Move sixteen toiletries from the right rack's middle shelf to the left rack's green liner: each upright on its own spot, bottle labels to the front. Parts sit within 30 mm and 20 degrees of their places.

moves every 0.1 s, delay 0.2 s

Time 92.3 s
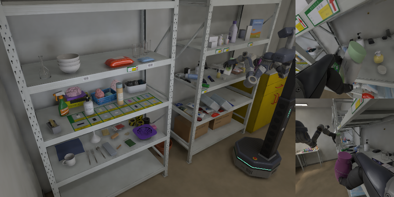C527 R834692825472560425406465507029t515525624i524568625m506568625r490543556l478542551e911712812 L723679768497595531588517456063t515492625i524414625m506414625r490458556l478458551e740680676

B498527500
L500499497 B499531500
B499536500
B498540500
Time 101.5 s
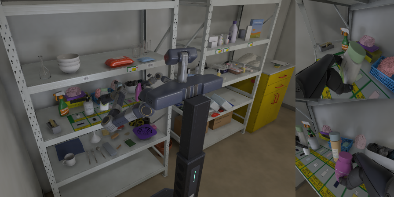C527 R481700664457581460427496569029t515525624i523569625m506569625r490543556l478542551e593689640 L410700623471576558593509535063t514492625i524414625m506414625r490458556l478458551e440691527

R470503525502511496500 L481507525507487499500e508492534
R473504521502510496500 L484507520506488500500e509492530
R479506517501509496500 L488508514505491500500e508494524
R485509513501508497500 L492508509504494500500
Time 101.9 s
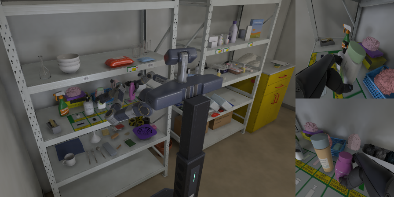C527 R466703677457584467440500580029t515525624i523569625m506569625r490543556l478542551e578681643 L401705637461572558584503553063t514492625i524414625m506414625r490458556l478458551e443688544

R491512508 L496511505502497500500
R497514503 L499512502501499500500t505460491r500499500
R501513501 L501511499
R502509500501501500500 L502507498
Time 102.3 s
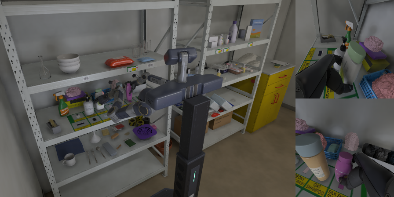C527 R459709683457586472446501584029t515525624i523569625m506569625r490543556l478542551e567676641 L397711641456569558580500560063t514492625i524414625m506414625r490458556l478458551e446688551

Rt502524493i499487497m500488496 L502503498
R502502498
hold
hold
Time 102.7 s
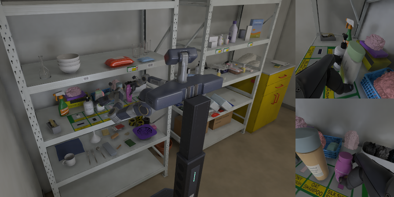C527 R459712683457586473447500585029t515525624i523569625m506569625r490543556l478542551e566678640 L398713641456569558580500560063t516492625i524414625m506414625r490457556l478458551e447689551

R501499500500500500500 L501499500
hold
hold
hold
hold
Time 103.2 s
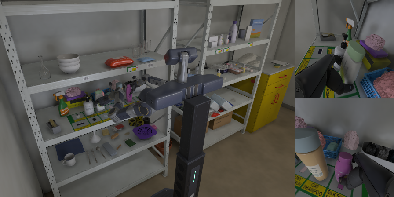C527 R459712683457586473447500585029t515525624i523568625m506568625r490543556l478542551e566678640 L398713641456569558580500560063t516492625i524414625m506414625r490457556l478458551e447689551

L501498499
R501498499
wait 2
Lt502460491
hold
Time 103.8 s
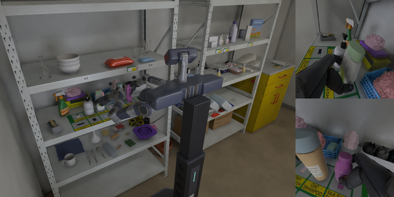C527 R459712683457586473447501585029t515525624i523568625m506569625r490543556l478542551e566678640 L398713641456569558580500560063t516492625i524414625m506414625r490457556l478458551e447689551

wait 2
R502499499t502521494i499490497m499490496 L502499499t502465494i498518498m500517497
Rt501509498i500496499m500496499 Lt500485499i499508500m500507499
Rt500499500i500501500m500501500 Lt500501500i500499500m500499500
Rt500498500i500502500m500502500 Lt500502500i500498500m500498500
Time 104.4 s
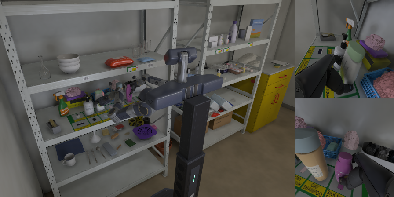C527 R459712683457586473447500585029t514525624i523569625m506569625r490543556l478542551e566678640 L398713641456569558580500560063t515492624i523414625m506414625r490457556l478458551e447689551

Rt500497500i500503500m500503500 Lt500503500i500497500m500497500
Rt500497500i500504500m500504500 Lt500503500i500497500m500497500
Rt500490500i500510500m500509500r500500503l500499503 Lt500510499i500491500m500491500r500501504l501502502
Rm500509500r500499504 Lt500510500i500490500m500490500l500501503
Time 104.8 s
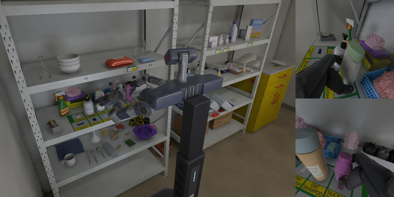C527 R459712683457586473447500585035t514522624i524571625m506572625r490543556l478542551e566678640 L398713641456569558580500560070t515496624i524411625m506411625r490457556l478458551e447689551

Rt501493500r500498507l501498506 Lt500507500i500494500m500494500r500502507l501502506
Rl501499503 Lt500501500l500500504
Rr500501504l500500503 Lr500499503l500500502
Rr500500502l500500502 Lt500499500r500500502l500500502
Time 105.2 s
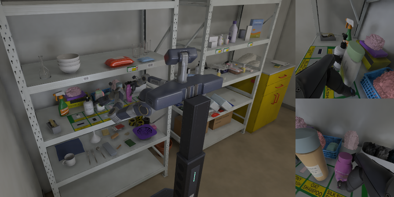C527 R459712683457586473447500585053t515512624i524581625m506581625r490541561l478540555e566678640 L398713641456569558580500560089t515506624i524401625m506402625r490459562l478460556e447689551

Rr500500502 Lr500500502
R504496500 L503497496r500501502
R507492501499500500500l501500501 L505494493l501500501
R513487504r500499501 L508489489
